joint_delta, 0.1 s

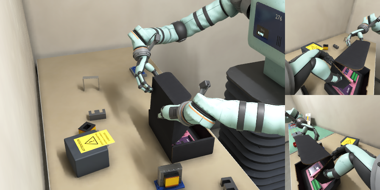R joints 47 36 -32 88 110 -77 48, 499 -48 982, -47 60 -65, 85 51 -15, 40, tips 12 12 104, 18 65 105, 4 65 105. L joints 54 59 -51 88 135 -61 26, 499 142 982, -46 -61 -64, -85 50 14, 40, tips 12 -12 105, 17 -65 105, 4 -65 105. Torso joints 285. Base. Camera 843 881 1542, -26 -81 -52, -95 31 -1

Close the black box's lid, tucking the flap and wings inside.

R457505508565440539484497t503504500i499501500m500500500 L458525511570443576470497t502497500i501499500m500500500 B500500500
